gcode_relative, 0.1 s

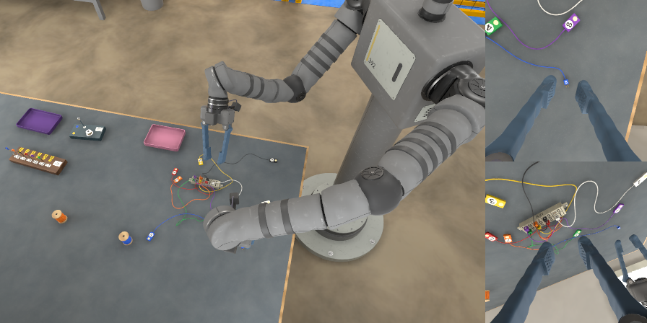R 644 6 121, 29 53 -80, -71 68 20, 36. L 645 277 59, -18 -17 -97, -83 55 6, 30. Camera 730 610 1016, -16 -52 -84, -95 31 -2

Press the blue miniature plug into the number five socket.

T1 G91 G1 X-0.7 Y3.4 Z-0.7 A3.6 B3.9 C-5.3 S36.0
T2 G91 G1 X4.0 Y5.9 Z10.3 A3.1 B-2.1 C6.7 S29.8
